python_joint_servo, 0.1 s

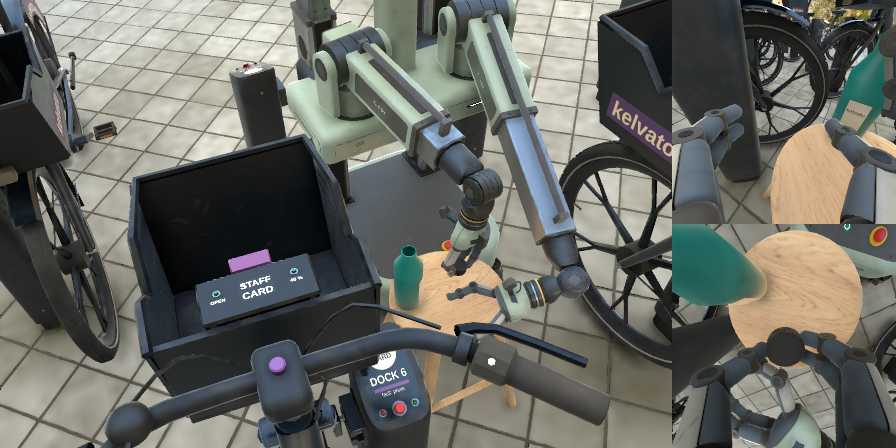R joints -9 81 43 -6 -84 -100, 492 -128 591, -4 -11 -99, -33 94 -9, 31, tips 0 -24 144, 12 25 146, -12 23 146. L joints -12 65 264 75 -88 -25, 593 -182 556, -27 -93 -26, -96 28 0, 92, tips 0 55 146, 12 -54 147, -12 -54 147. Torso joints 396. Camera 1163 -642 1639, -64 22 -73, 40 91 -8
right.servo_j([-0.149, 1.414, 0.043, -0.100, -1.470, -1.747])
right.gripper.move(0.031)
right.move_thumb(0.000, -0.024, 0.144)
right.move_index(0.012, 0.025, 0.146)
right.move_middle(-0.012, 0.023, 0.146)
left.servo_j([-0.204, 1.138, 0.264, 1.303, -1.531, -0.439])
left.gripper.move(0.092)
left.move_thumb(0.000, 0.055, 0.146)
left.move_index(0.012, -0.054, 0.147)
left.move_middle(-0.012, -0.054, 0.147)
torso.move(0.396)

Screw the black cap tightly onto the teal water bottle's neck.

right.servo_j([-0.126, 1.491, 0.047, -0.133, -1.561, -2.102])
right.gripper.move(0.016)
right.move_thumb(0.000, 0.000, 0.135)
right.move_index(0.012, 0.005, 0.140)
right.move_middle(-0.012, 0.002, 0.139)
